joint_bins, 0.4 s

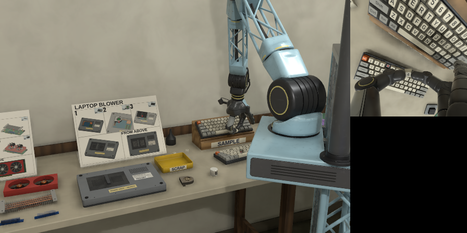R joints 48 40 -16 121 37 12 16, 336 -532 105, 5 -19 -98, -35 -92 16, 11, tips 0 -19 158, 30 114 165, 0 15 160, -30 114 165. Torso joints 592. Base. Camera 43 1181 744, 32 -90 -31, -94 -33 -2

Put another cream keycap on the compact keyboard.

105 143 112 127 149 146 175 13 128 128 128 128 128 128 128 128 128 128 128 128 128 128 128 128
